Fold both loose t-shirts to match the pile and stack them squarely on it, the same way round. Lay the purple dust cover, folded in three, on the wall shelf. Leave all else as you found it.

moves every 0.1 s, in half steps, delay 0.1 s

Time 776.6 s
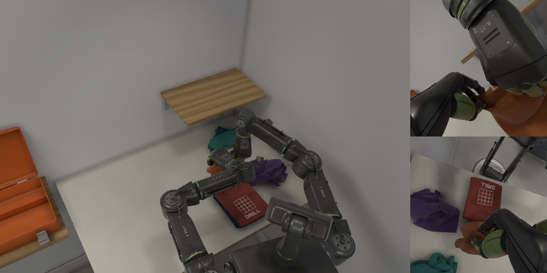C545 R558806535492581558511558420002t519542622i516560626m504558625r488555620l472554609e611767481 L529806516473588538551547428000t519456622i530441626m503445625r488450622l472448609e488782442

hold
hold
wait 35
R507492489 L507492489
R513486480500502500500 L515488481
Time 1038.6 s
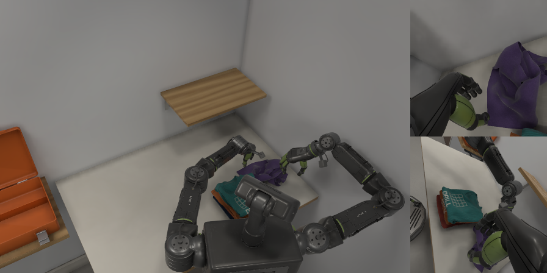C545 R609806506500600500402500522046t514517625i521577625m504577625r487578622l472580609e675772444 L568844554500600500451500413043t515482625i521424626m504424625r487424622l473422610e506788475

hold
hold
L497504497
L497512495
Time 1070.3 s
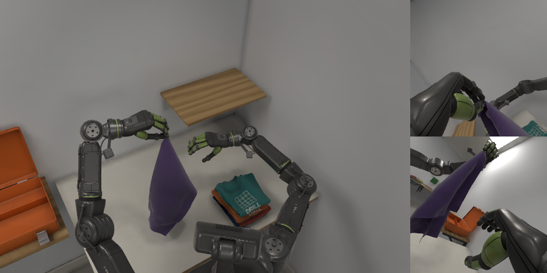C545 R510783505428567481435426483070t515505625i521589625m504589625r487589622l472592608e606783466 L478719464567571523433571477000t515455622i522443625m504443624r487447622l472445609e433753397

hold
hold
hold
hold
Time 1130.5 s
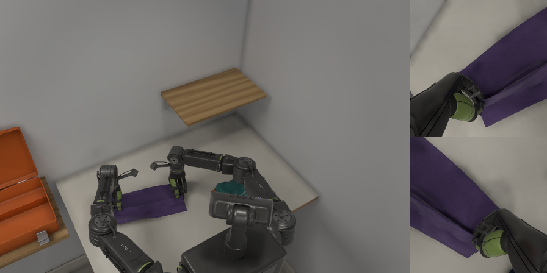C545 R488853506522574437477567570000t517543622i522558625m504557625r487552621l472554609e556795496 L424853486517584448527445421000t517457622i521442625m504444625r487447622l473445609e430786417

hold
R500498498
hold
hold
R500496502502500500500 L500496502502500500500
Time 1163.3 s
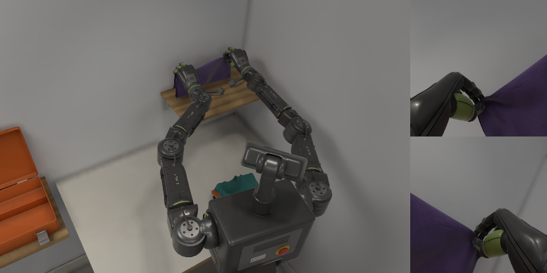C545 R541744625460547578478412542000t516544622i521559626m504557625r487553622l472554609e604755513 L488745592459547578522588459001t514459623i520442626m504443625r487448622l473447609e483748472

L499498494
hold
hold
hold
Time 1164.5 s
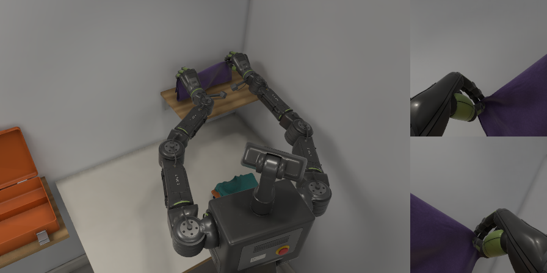C545 R544750625459550577477413544000t516544622i521559626m504557625r487553622l472554609e608758513 L492751591459550577523587456001t514459623i520442626m504443625r487448622l473447609e484751472

R518522467493498496500 L515520469493498496500
R515522471493498496500 L513522470493498496500e492500498
R515524473493498496500 L513522472495498497500
R514526475493498496500 L512522474495498497500
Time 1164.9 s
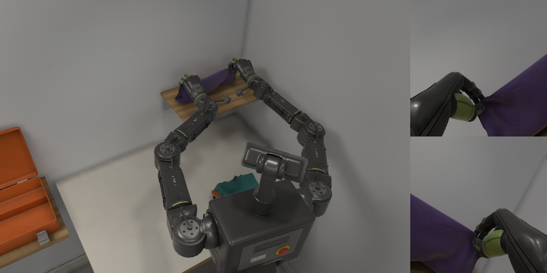C545 R548756618460555573474416548000t516544622i521559625m504557625r487553622l472554609e621758511 L496757584460555573526584452001t514459623i520442626m504443625r487448622l473447609e480752471

R512524474493498496500 L512526474493498496500
R512524474493498496500 L512524474493500496500
R515522473493498494500e526490494 L512524474493500496500
R515522473493500494500e524486493 L512524474491498494500e500506500
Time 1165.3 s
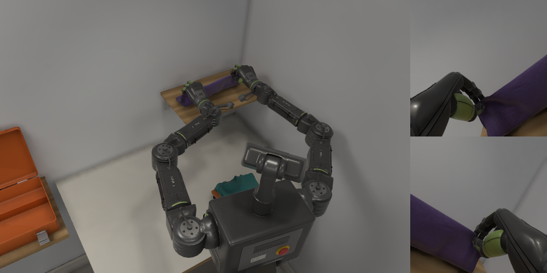C545 R551761614460559570471419552000t516544622i521559625m504557625r487553622l472554609e627757510 L498762580460559570528581448001t514459623i520442626m504443625r487448622l473447609e478753470

R514522475493500496500e520490492 L515524473491498494500
R514526475493500496500e520492492 L515522473493500496500e500506500
R514524475491500494500e518492492 L512522474493500496500e494512499
R512524474491500494500e516490493 L510524474491500496500
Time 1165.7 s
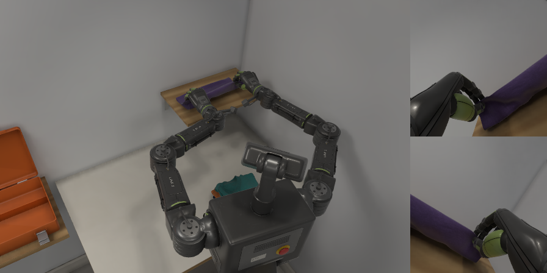C545 R555768608463565566468424557000t516544622i521559625m504557625r487553622l472554609e634755507 L502769574462565566532576443001t514459623i520443626m504443625r487448622l473447609e476755470

R512520474491500496500 L512522476491500496500
R509518479493500496500 L509520479493500496500
R508514485495500497500 L506514485495500497500
R502506490 L502504490
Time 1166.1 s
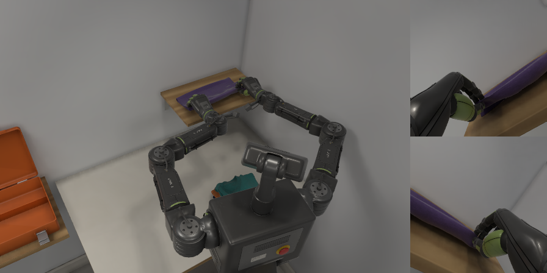C545 R557773604465570562466428561000t516544622i521559625m504557625r487553622l472554609e637753506 L505774570464570562534571439001t514459623i520443626m504443625r487448622l473447609e475757470

hold
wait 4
R499496498 L499496498
hold
hold
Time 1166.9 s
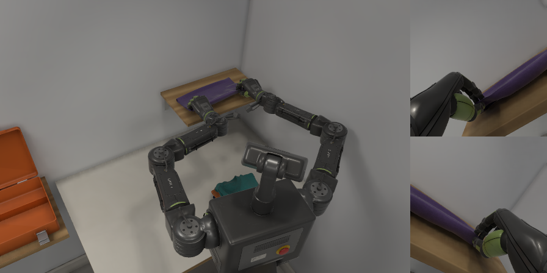C545 R558774603465571562466429562000t516544622i521559625m504557625r487553622l472554609e637753506 L505775570465571561534571438001t514459623i520443626m504443625r487448622l473447609e475757470

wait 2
R499498496t501509496i500490496m500496498r500501500l500501500 L499498496500502498500t502486495i500510496m500504498r500500499l499498500
R499500494499500498500t500498500i500498499m500503500r500508500l499508501 L501500494499502498500t501498498i500501498m500497499r500493500l499493501
R502500492497502497500t499485502i500507500m500510501r500511500l500513500 L502502492497502497500t501512501i500492500m500490500r500486500l498486501
R502498490497502497500t499481502i500511500m500511500r500515500l501515500 L502500492497502497500t501517501i500488500m500489500r500483500l500484500
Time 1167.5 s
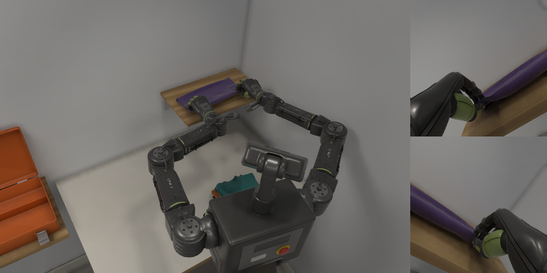C545 R558774603466572561465430563005t516540622i521559625m504561625r487559622l471561610e638752506 L506775569466572561535570437006t515461623i521441625m504439625r487442622l472441610e475757469

R502498490495502497500t499483502i500511500m500509500r500511500 L502498492497502497500t500518501i500488500m500490500r501489499l501488499
R502496492495502497500t499491501i500506500m500504500l501506500 L502496492495502497500t500510501i500493500m500496500
R501494494495502497500t500497500 L499496494495502497500t500503500i500498500
R501496494495502497500l500501500 L499496494495502497500t500499500i500501500l500499500
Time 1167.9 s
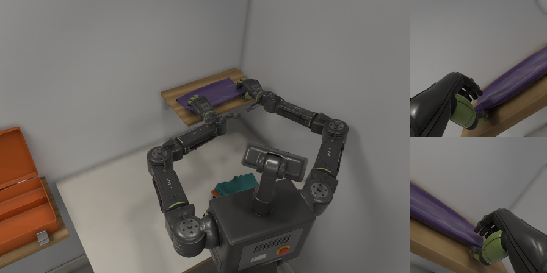C545 R559774602468575558465434566030t515525624i521569625m504569625r487570622l473572609e638748505 L506775568469575559535566434033t515477624i521430625m504431625r488431621l472429609e474757469

R499494496497502497500 L501494494497502497500
R499494496499502498500t500497500i500502500m500503500r500503500l500503500 L501494494497502497500t500502500i500498500m500497500r500497500l500497500
R500496492497504497500 L500496492496502499500
R501494486497504497500i500502500m500502500 L501496488496504499500
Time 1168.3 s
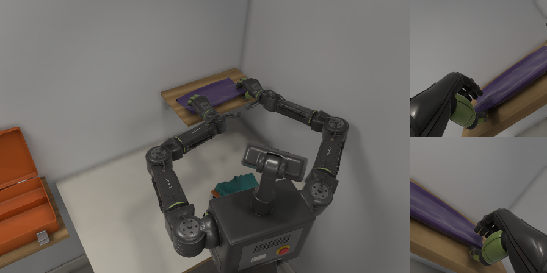C545 R559774601471577557465436568034t515522624i521571625m504571625r487572622l473574609e637745505 L507775568471577557535564431034t515478624i521429625m504429625r488429621l472426609e473756469

R505492481495506497500 L502494482495508497500
R508492475493510496500 L504492474493510496500
R507490471493510496500 L507490469495510497500
R507488469495510497500 L507488469495510497500
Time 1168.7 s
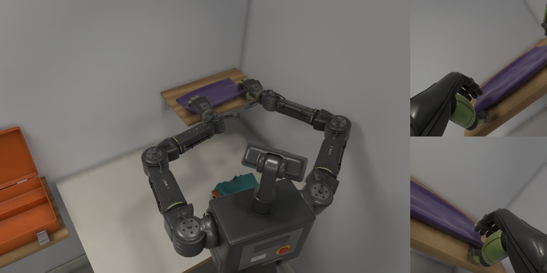C545 R560773596476580555467440573035t515522624i521572625m504572625r487573622l473575609e639742504 L508774563477580555532560427036t515478624i521428625m504428625r488428621l472426609e469755467

R508488473497510497500 L506488473495510497500
R505490479496508499500 L503490478
R501494488 L503496486498504500500
R499496494
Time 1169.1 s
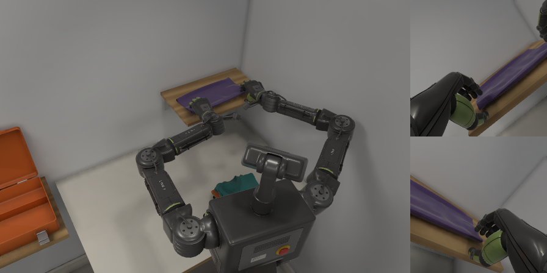C545 R562772592480582554471443577035t515522624i521572625m504572625r487573622l473575609e641741503 L510773559480582554529557423036t515478624i521428625m504428625r488428621l472426609e466755466

hold
hold
hold
B494503500
B482510500
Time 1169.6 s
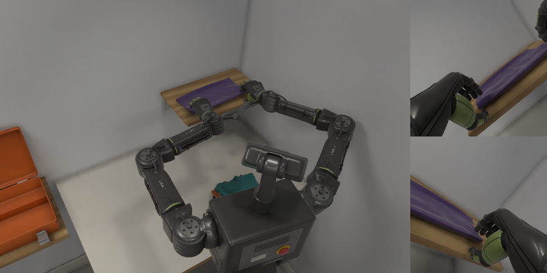C545 R562772592480582554471443577035t515522624i521572625m504572625r487573622l473575609e641741502 L510773559481582554529557423036t515478624i521428625m504428625r488428621l472426609e466755465

B469517500
B459523499
B452527499
B449530500
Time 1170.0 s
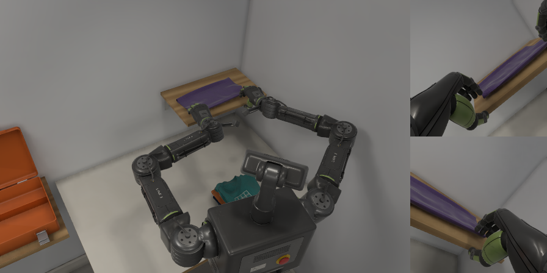C545 R560772580480582553471443577035t515522624i521572625m504572625r487573622l473575609e640741489 L508773546481582554529557423036t515478624i521428625m504428625r488428621l472426609e463754452

L500500502 B449530500
B452527500
B459523500
B469518500
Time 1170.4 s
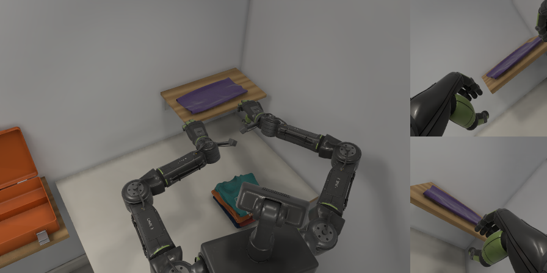C545 R555771550480582554471443577035t515522624i521572625m504572625r487573622l473575609e634741460 L503772517481582554529557423036t515478624i521428625m504428625r488428621l472426609e459755423

B479512500
hold
hold
hold
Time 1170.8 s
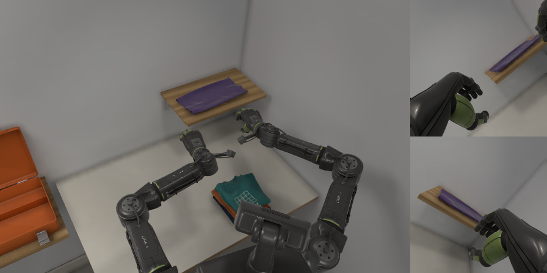C545 R554771542480582554471442576035t515521624i521572625m504572625r487573622l473575609e633741454 L502772508481582554529557423036t515478624i521428625m504428625r488428621l472426609e458755416

hold
hold
hold
hold
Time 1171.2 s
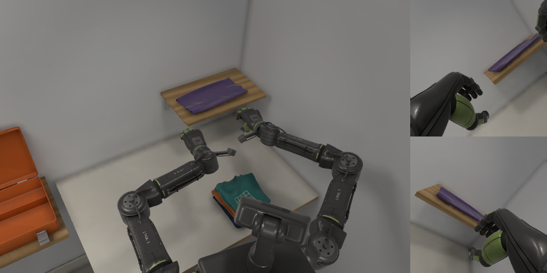C545 R555772544480582553471443577035t515521624i521572625m504572625r487573622l473575609e633741454 L502773510481582554529557423036t515478624i521428625m504428625r488428621l472426609e458755416

hold
hold
hold
L499498498
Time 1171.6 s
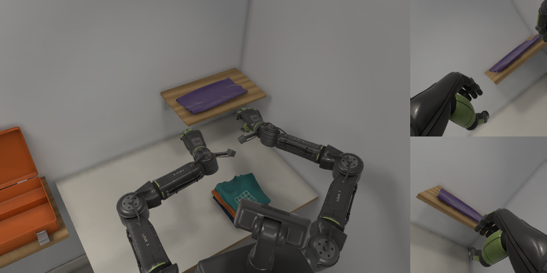C545 R554772543480582554471443577035t515521624i521572625m504572625r487573622l473575609e633741453 L502773510481582554529557423036t515478624i521428625m504428625r488428621l472426609e458755416

hold
hold
hold
hold
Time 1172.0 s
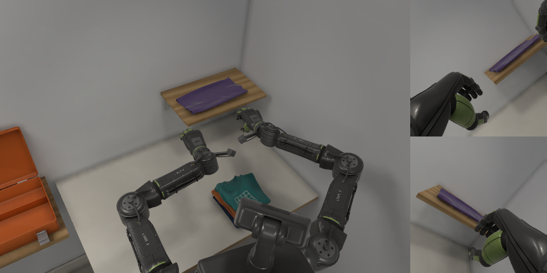C545 R554772543480582554471443577035t515521624i521572625m504572625r487573622l473575609e633741453 L502773510481582554529557423036t515478624i521428625m504428625r488428621l472426609e458755416

hold
hold
R499496496
hold
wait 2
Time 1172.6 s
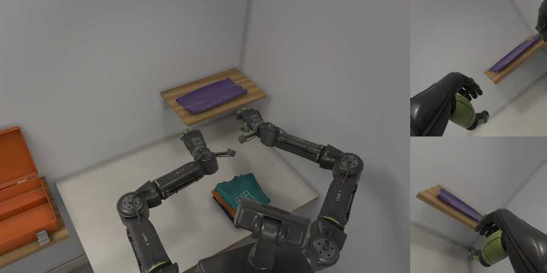C545 R554772543480582554471443577035t515521624i521572625m504572625r487573622l473575609e633741453 L502773510481582554529557423036t515478624i521428625m504428625r488428621l472426609e458755416

hold
hold
hold
hold
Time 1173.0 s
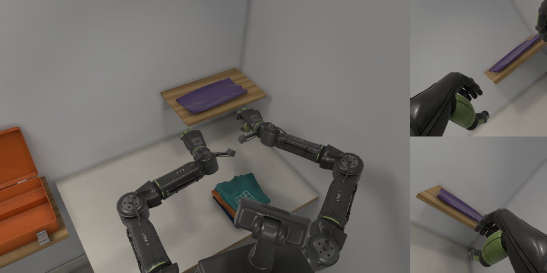C545 R554772543480582554471443577035t515521624i521572625m504572625r487573622l473575609e633741453 L502773510481582554529557423036t515478624i521428625m504428625r488428621l472426609e458755416

done
